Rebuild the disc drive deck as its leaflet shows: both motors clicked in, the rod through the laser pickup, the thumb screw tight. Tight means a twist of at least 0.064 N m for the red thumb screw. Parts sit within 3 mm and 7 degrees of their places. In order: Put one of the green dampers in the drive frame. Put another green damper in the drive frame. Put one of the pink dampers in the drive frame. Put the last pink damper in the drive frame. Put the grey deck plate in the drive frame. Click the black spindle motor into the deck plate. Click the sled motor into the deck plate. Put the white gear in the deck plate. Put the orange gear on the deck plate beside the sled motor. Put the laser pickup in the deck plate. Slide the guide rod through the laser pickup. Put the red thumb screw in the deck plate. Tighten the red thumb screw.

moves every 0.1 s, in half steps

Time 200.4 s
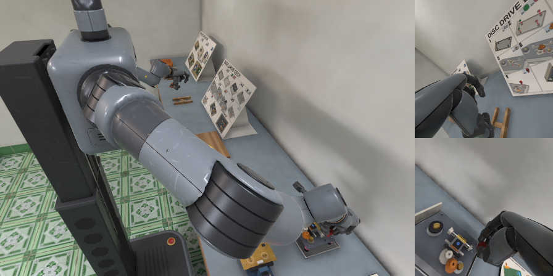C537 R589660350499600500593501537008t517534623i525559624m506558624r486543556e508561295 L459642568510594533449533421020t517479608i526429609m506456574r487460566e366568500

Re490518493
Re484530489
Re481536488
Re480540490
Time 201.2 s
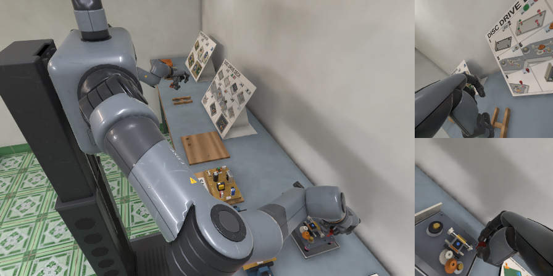C537 R589660350499600500593501537008t517534623i525559624m506558624r486543556e501575292 L459642568510594533449533421020t517479608i526429609m506456574r487460566e366568500

Re472556502
Re473558507
R500500500e472562510
Re470566516
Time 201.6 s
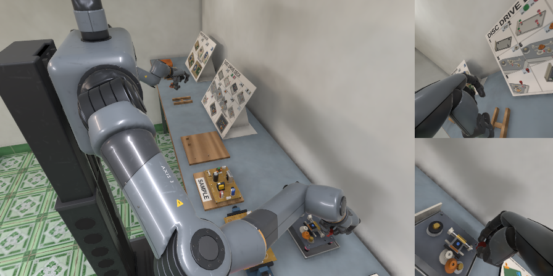C537 R589660350499600500593501537008t517534623i525559624m506558624r486543556e495587293 L459642568510594533449533421020t517479608i526429609m506456574r487460566e366568500

Re470568524
Re469568533
Re471568541
R500500500e471568548
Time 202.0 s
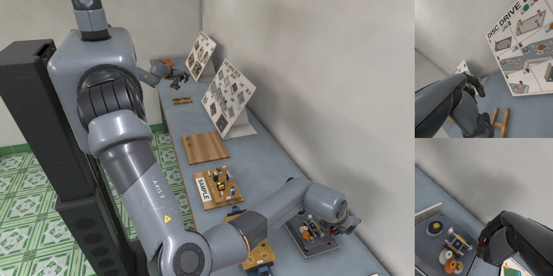C537 R589660350499600500593501537008t517534623i525559624m506558624r486543556e488602299 L459642568510594533449533421020t517479608i526429609m506456574r487460566e366568500

Re474564553
Re485540537
R500500500
hold
